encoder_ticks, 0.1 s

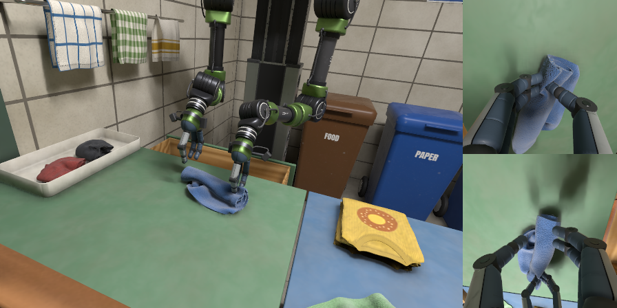R joints -19 -5 115 -16 -64 -160, 509 -107 896, 16 0 -99, -99 0 -16, 40, tips 0 -29 145, 12 28 147, -12 28 146. L joints -24 -1 103 -22 -57 -151, 526 67 843, 16 0 -99, 99 -1 16, 4, tips 0 17 145, 12 -4 147, -12 -4 147. Torso joints 656. Base. Camera 1179 264 1273, -86 -29 -43, -36 93 8
1828,1996,3358,1864,1321,232,40,0,-29,145,12,28,147,-12,28,146,1770,2032,3217,1798,1405,326,4,0,17,145,12,-4,147,-12,-4,147,656,0,0,2048

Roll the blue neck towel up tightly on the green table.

1825,1995,3358,1862,1321,235,38,0,-27,145,12,26,147,-12,27,146,1770,2033,3213,1797,1408,328,0,0,7,141,12,1,144,-12,4,143,656,0,0,2048
